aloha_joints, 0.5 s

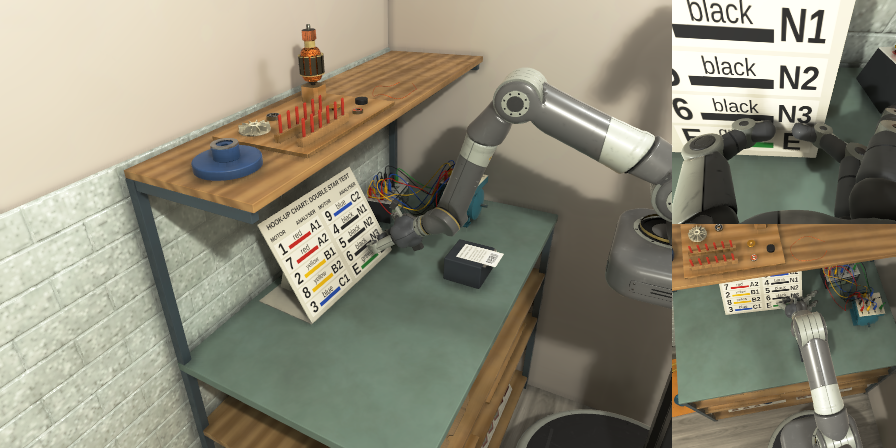R joints -4 58 -6 104 15 -46 107, 802 -21 58, 85 -6 -53, -8 -100 -1, 20, tips 0 -23 158, 30 125 157, 0 20 160, -30 124 157. Torso joints 848. Base. Camera 160 1200 910, 47 -73 -49, -86 -51 -6
[-0.076, 1.014, -0.099, 1.816, 0.266, -0.804, 1.868, 0.13, 0.000, -0.023, 0.158, 0.030, 0.125, 0.157, 0.000, 0.020, 0.160, -0.030, 0.124, 0.157, 0.848, 0.000, 0.000, 0.000]

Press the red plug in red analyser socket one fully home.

[-0.066, 1.034, -0.099, 1.754, 0.244, -0.757, 1.856, 0.13, 0.000, -0.023, 0.158, 0.030, 0.125, 0.157, 0.000, 0.021, 0.160, -0.030, 0.124, 0.157, 0.848, 0.000, 0.000, 0.000]
